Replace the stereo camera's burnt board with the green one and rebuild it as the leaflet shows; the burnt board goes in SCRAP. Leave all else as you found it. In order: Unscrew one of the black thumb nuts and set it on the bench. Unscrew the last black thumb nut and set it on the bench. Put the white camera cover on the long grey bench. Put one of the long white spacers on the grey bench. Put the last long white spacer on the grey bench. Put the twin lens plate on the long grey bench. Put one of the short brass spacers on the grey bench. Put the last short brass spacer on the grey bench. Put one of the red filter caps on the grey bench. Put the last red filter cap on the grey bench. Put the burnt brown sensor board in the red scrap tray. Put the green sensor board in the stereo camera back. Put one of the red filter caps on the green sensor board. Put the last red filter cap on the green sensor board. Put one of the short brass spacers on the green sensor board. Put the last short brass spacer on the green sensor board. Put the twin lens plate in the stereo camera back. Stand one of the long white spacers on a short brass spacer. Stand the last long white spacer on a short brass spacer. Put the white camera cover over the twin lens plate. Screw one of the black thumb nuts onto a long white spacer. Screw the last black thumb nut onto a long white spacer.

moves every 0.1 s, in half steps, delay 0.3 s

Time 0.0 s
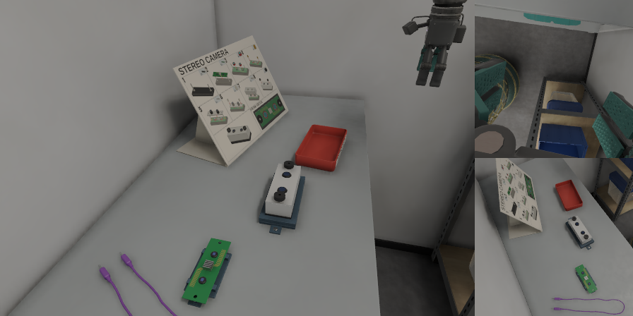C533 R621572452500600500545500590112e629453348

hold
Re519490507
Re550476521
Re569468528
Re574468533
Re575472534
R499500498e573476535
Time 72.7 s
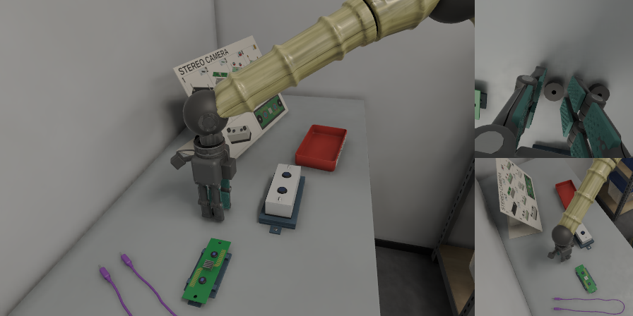C533 R483618386500600500533500594030e594514401

R534436505500536500500e536444506
R557440512500562500500
R574452518498582501540
R583464517498592501540
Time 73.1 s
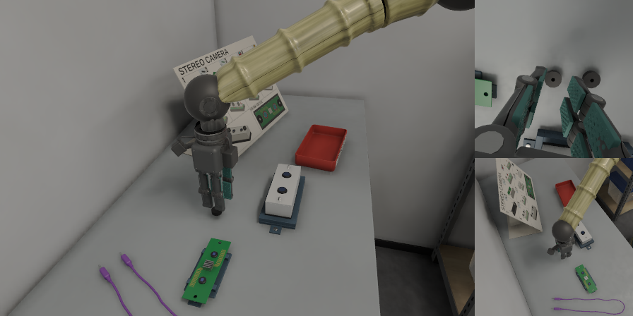C533 R486608386500600500546500589030e598505401

R588472517499594498540e562420486
R586474518499594498528e559426481
R580480517499590498500e552430473
R574490514499584498500e541440468
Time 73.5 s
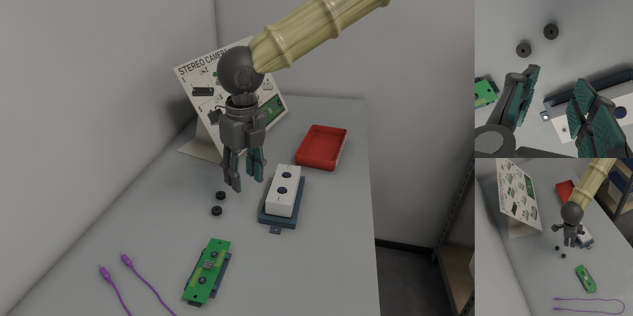C533 R504599390499600500591501541070e612486399

R558508511499566498500
R536526509499540498500
R516530504499520498500
R505524501501508497500
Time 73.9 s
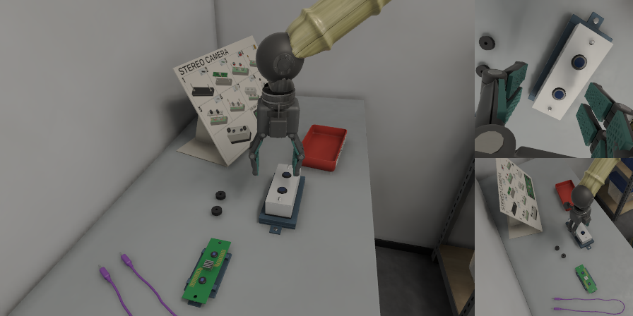C533 R520597394499600500598501480074e622473393

R502512499
hold
hold
R500500500
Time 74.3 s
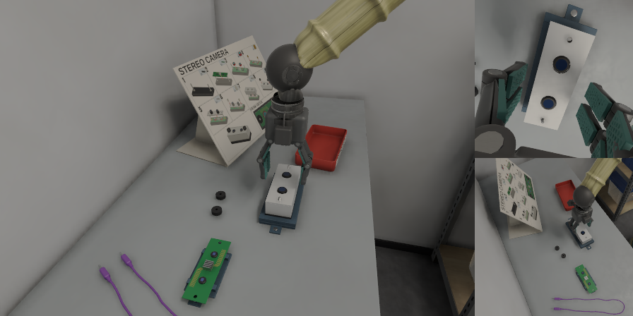C533 R522602395500600500596500471074e620474392

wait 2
R500508500
R502518499
R502528499
R499530498
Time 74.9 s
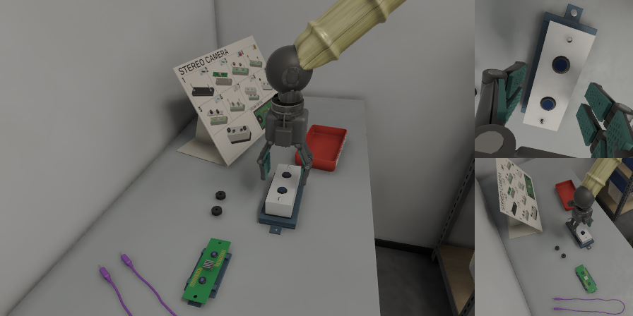C533 R522603395500600500596500471074e620474392

R499524498e492512507
R502514499
R502506499
R500502500
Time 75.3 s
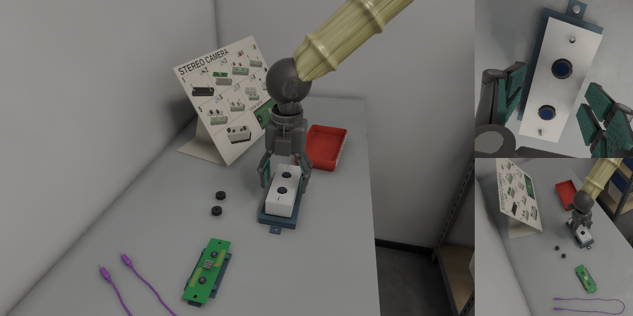C533 R522609395500600500596500471074e617477393

R500500500500502500478
hold
hold
hold
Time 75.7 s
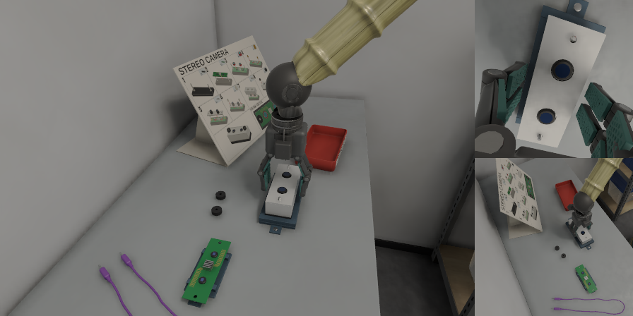C533 R522610395500600500596500471073e617477393

hold
R499500498500500500495
hold
hold
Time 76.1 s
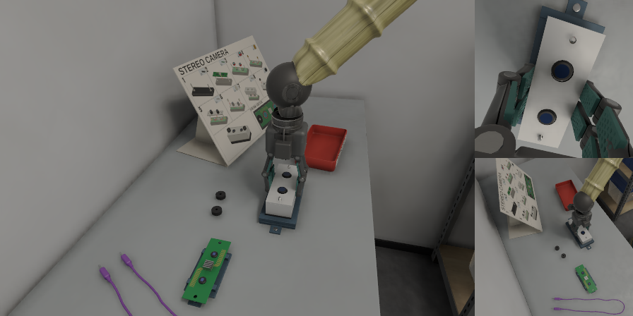C533 R522610395500600500596500470055e617477393

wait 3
R500502500
hold
hold
R500490500
R500476500
R502454499
R499438498
R495432499e527478498
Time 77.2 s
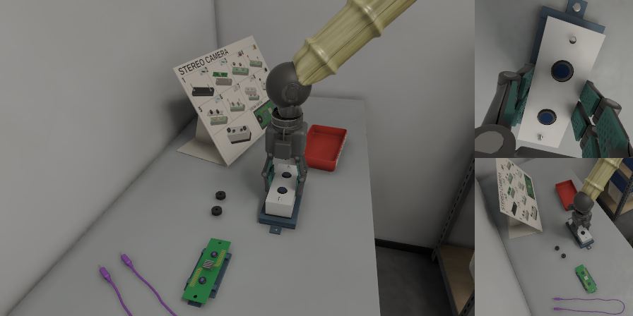C533 R522609395500600500596500470055e618476392

R488436503e520486502
R463454508
R437482512
R411516519
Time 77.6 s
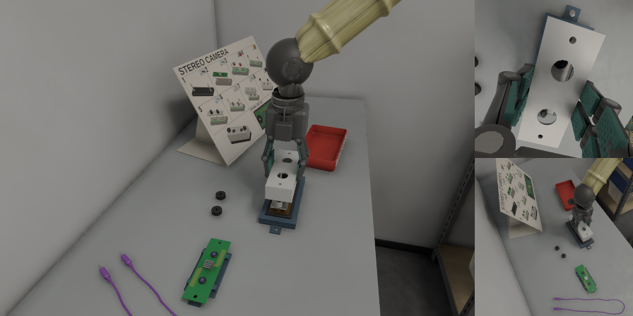C533 R521596395500600500596500470055e623471391

R395536524e420576504
R387546526e413592504
R385548526e412600497
R387548522e415606491
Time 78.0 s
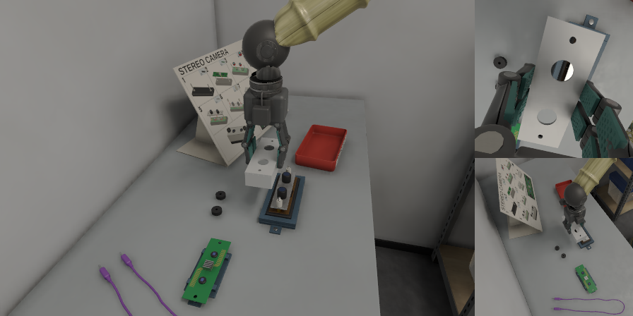C533 R506594398501600499596499470055e610483391

R394546522e421610485
R409542520e434604484
R426536517e446596484
R446534512e461578486
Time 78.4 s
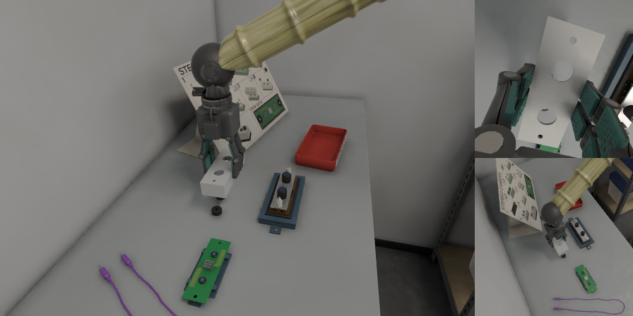C533 R481604403501600499596498471055e591507390

R465534507
R481526504
R494518501
hold
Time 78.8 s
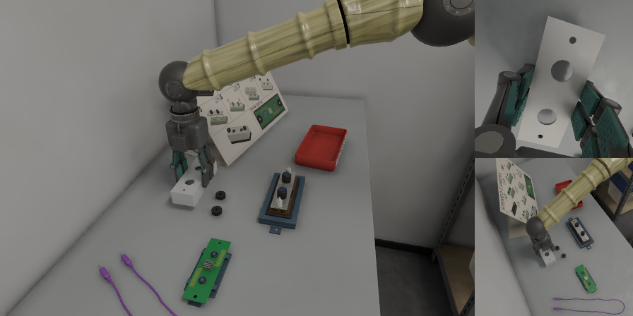C533 R467612406501600499596499471055e581525387

hold
hold
R500500500500500500510
hold
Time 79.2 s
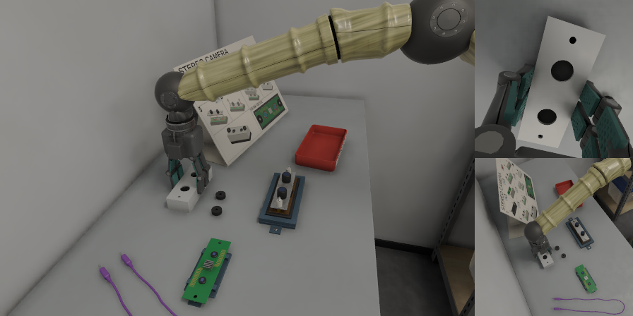C533 R465616406500600500596500471055e580527387

hold
hold
R502496499
R502488499
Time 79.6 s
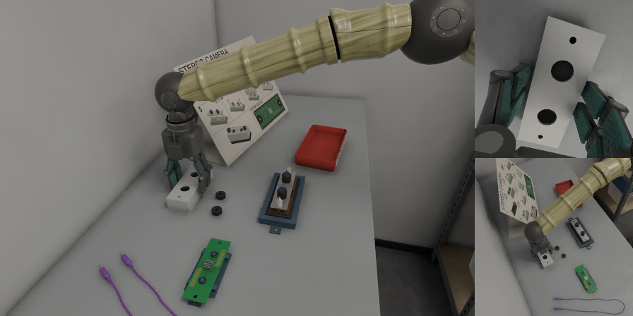C533 R465616407500600499596500471065e580527387

R500474500
R503450501
R512432500
R536430502
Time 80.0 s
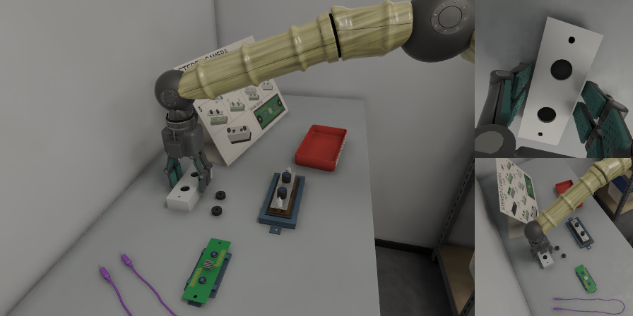C533 R465613407500600500596500471065e581525386

R563444504e555406525
R588468510e570400535
R607490510500500500462e581402537
R618502510e586408537
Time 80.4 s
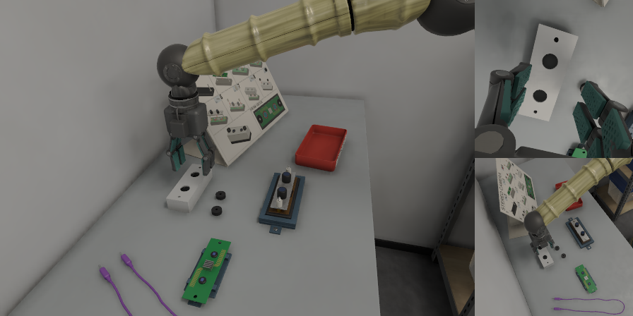C533 R473599407500600500596500471065e588510389

R624502511e586416534
R621502511e583428529
R614502510e578440525
R598504508
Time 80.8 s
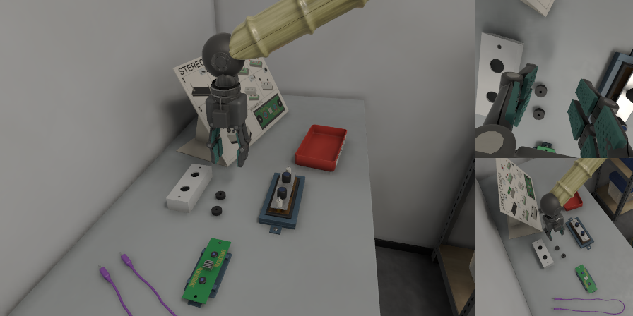C533 R498599410499600501596501470027e607489396

R584504507
R567508506499498498500
R550512505
R530514503
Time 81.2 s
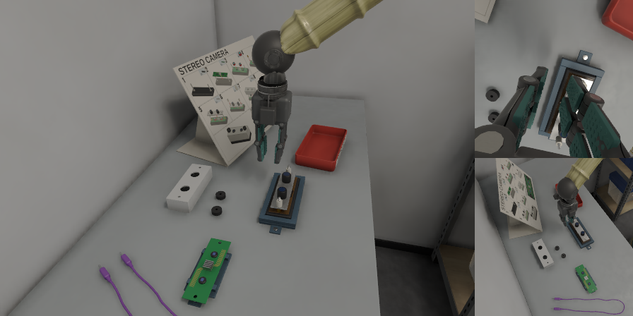C533 R520599412499600500596501470027e623477400

R513512499
R503506498
R500502500
hold
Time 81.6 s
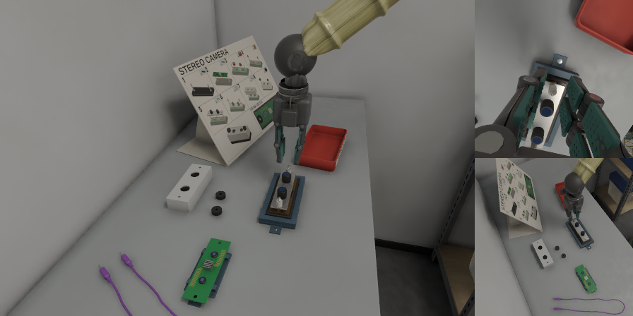C533 R527602413499600500596501471027e627475402

hold
R500508500
R500518500e494510509
R500528500e489514509
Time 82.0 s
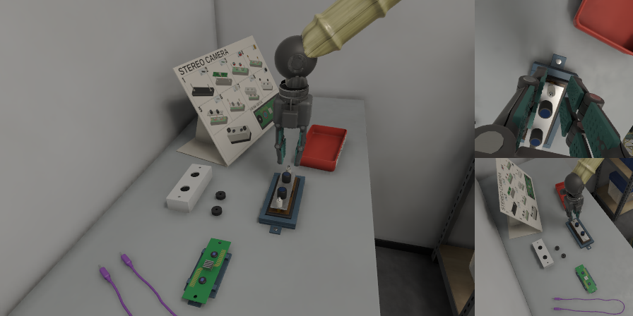C533 R528602413500600500596500471027e627475402

R502532499e487514506
R502524499
R500512500
R500504500
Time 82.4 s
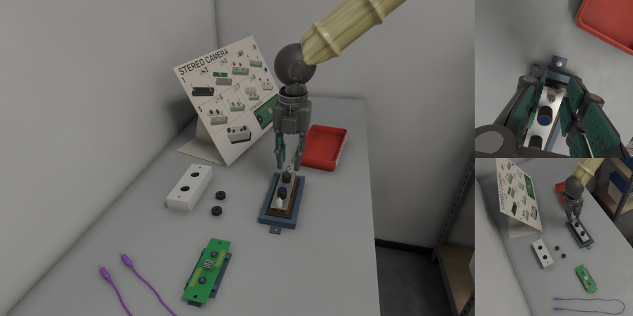C533 R528608413500600500596500471027e625478403

hold
R499500498500500500481
hold
R500500500
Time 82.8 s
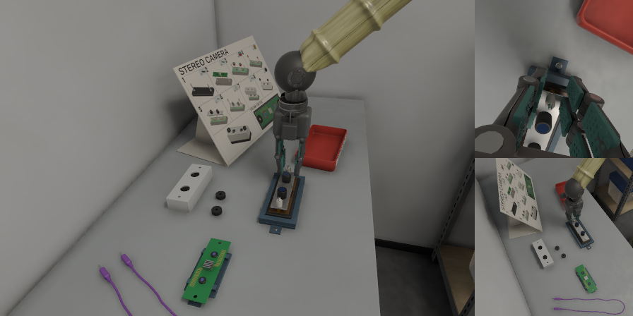C533 R528610413500600500596500471027e624479403

hold
hold
R500500500500500500496
hold
hold
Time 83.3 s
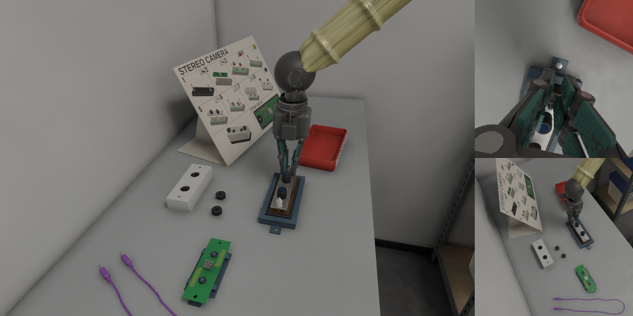C533 R528610413500600500596500471011e624479403

R501486497
R501470497
R502452499
R505446497e526478496
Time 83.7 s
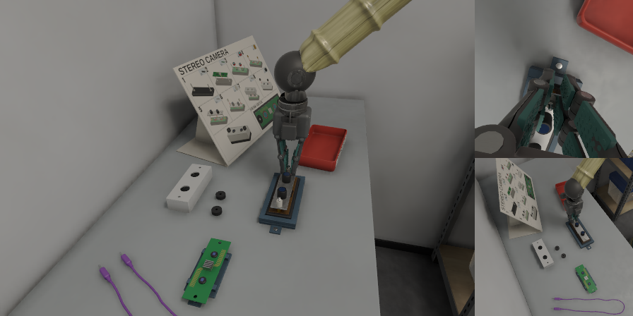C533 R528609413500600500596500471011e624478403

R523466488e528476497
R543494479e529476494
R563520469e530474491
R575538462e525476492
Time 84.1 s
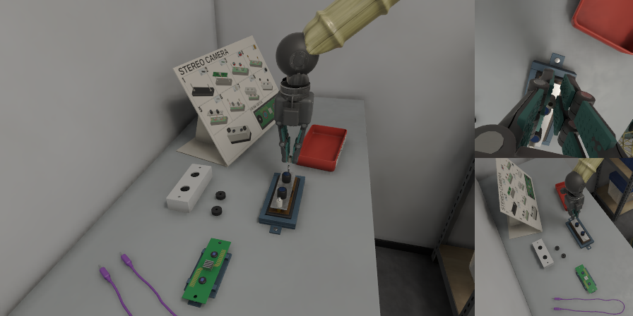C533 R530600412499600500596501471011e629473402

R565554468e509490495
R543562479e490506499
R520562490e476518503
R505552497e474520504
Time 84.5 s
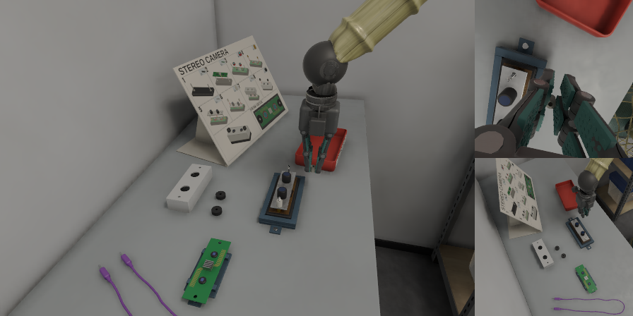C533 R544607405499600500596501471011e634469400

R502536499e479518504
R502522499e487510501
Re494504501
hold
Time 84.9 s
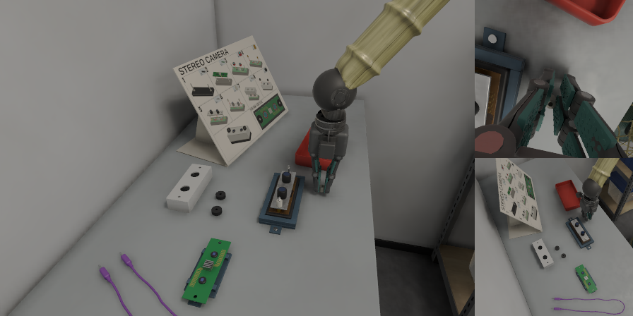C533 R547619404500600500596500471011e629472401

hold
R499502498500500500510
hold
hold
R500500500
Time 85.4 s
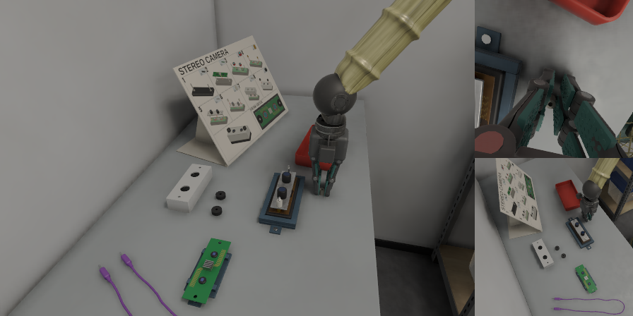C533 R547619404500600500596500471011e629473401

R500498500
R500490500
R499474498
R497450495
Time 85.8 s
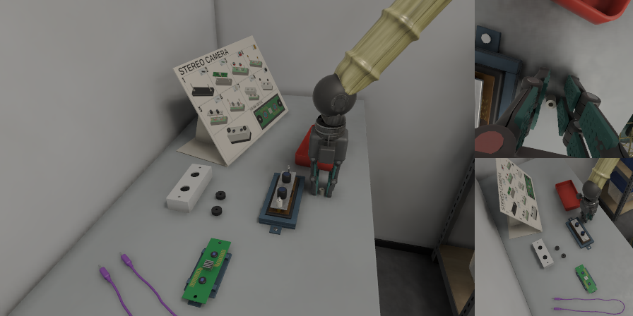C533 R547620404500600500596500471021e629473401

R490432492e530474489
R472430477e517480482
R452436459500500500506e497486472
R438454444e473494463
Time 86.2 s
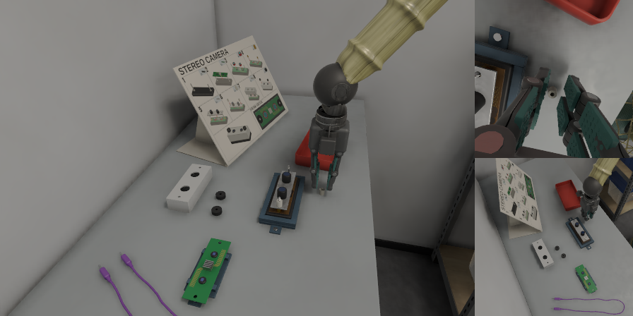C533 R546610403499600500596501471021e633468399

R432468438e459502459
R429476438e455508460
R429478438e456512461
R436486441e455514464
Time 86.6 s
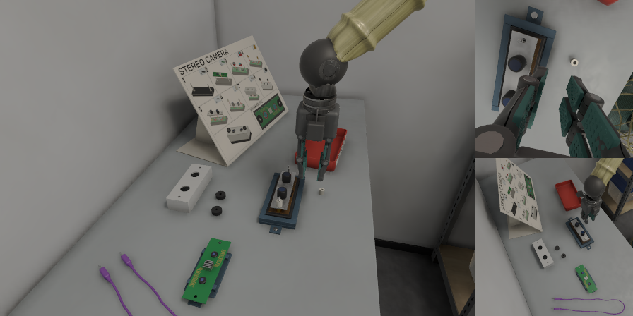C533 R534599392500600500596500471027e629467391

R444498450500500500500e455518469
R459516464e463520481
R476530480
R490528492
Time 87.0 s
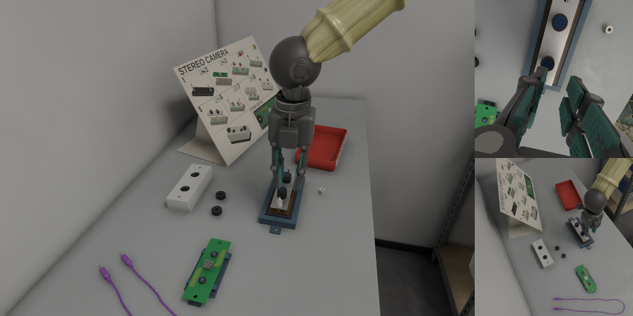C533 R519596379500600500596500471027e619470383

R499518498
R502508499
hold
hold
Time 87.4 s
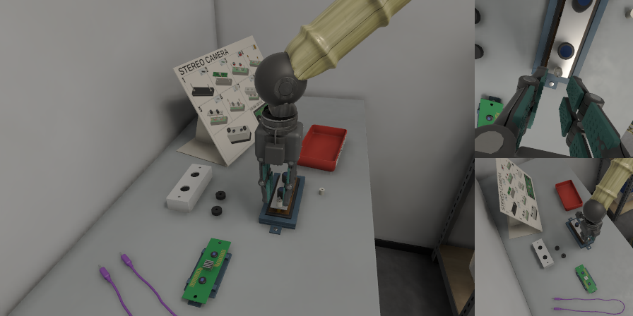C533 R516602376500600500596500471027e614473382

R500510500
R502520499
R502528499
R503530501
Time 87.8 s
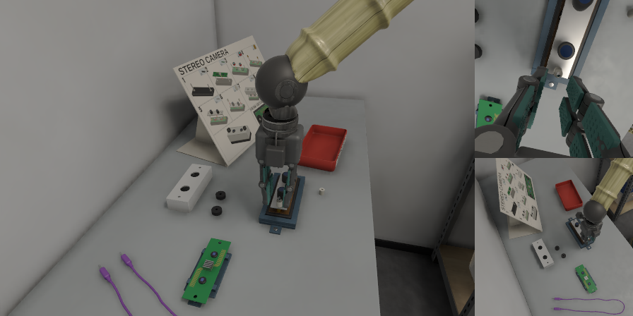C533 R516603376500600500596500471027e614473381

R501524502
R500514500
hold
hold
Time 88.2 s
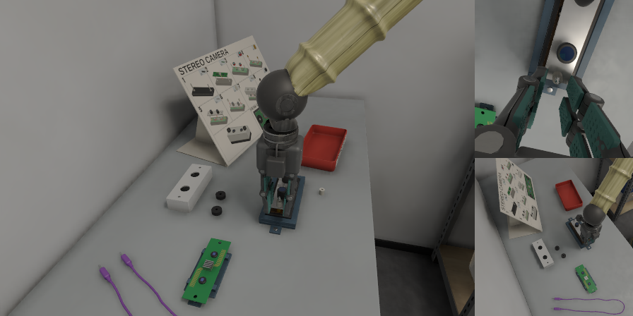C533 R517609376500600500596500471027e611476381

R500500500500500500481
hold
hold
hold
hold
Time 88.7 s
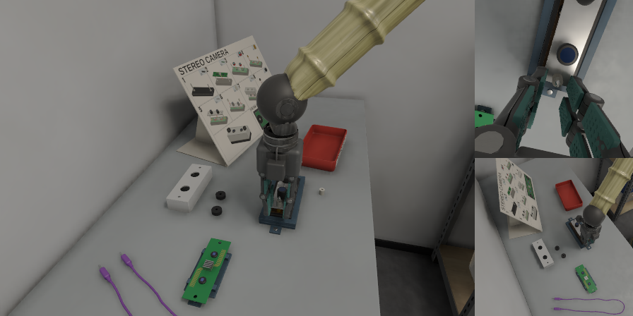C533 R517610376500600500596500471024e611476381

hold
R501486497500500500496e508496505
R501470497e514488503
R502452499e521480499
R500442496e523478495
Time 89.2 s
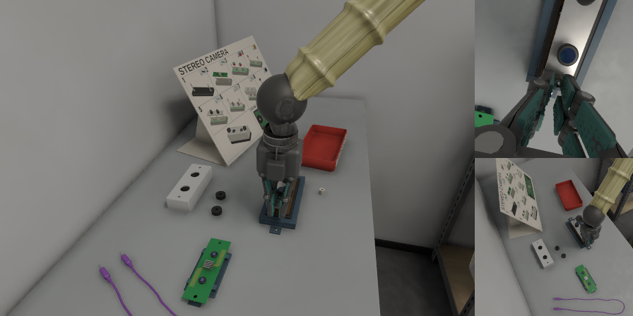C533 R517610376500600500596500471011e612476382

R497456483e516482488
R497482469e500492481
R493522453e479504473
R492556444e462518469
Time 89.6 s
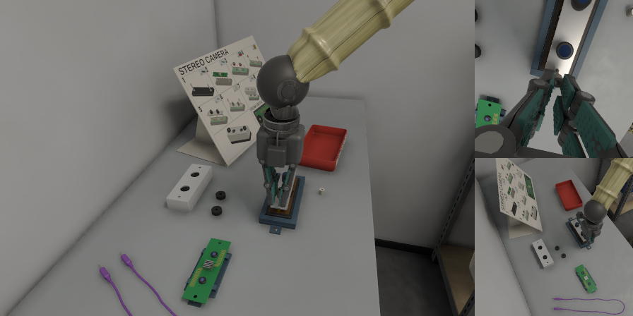C533 R517599375500600500596500471011e616471381

R493572441e457526468
R494570448e460528468
R497558460e467524476
R498546473e475520485
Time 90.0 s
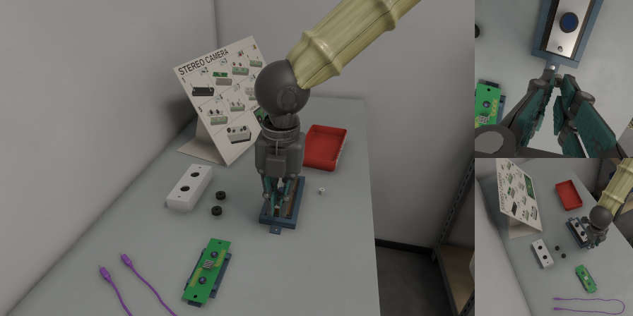C533 R515606365500600500596500471011e609475374

R499532487e482514494
R500520496e490510499
R501508497e496504500
hold
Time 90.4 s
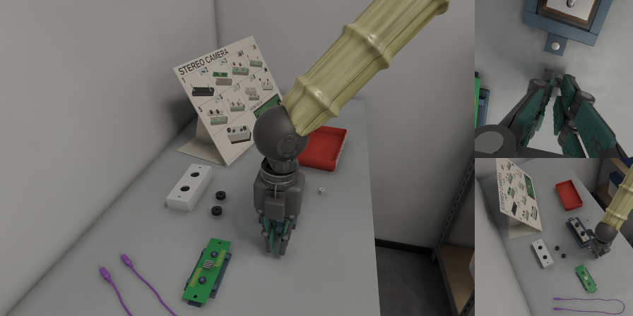C533 R514618357500600500596500471011e603479370

R500502500
hold
R500502500500500500510
hold
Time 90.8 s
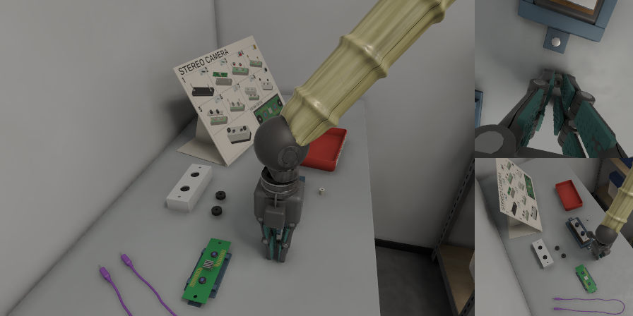C533 R514620356500600500596500471011e602480370

hold
hold
R500498500
R500488500
R501474502
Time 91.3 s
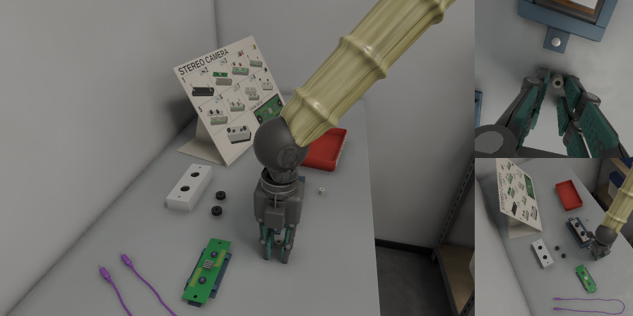C533 R514620356500600500596500471021e602480370

R502452503
R502434511e533470508
R508428533e541470525
R513434556500502500514e545474536
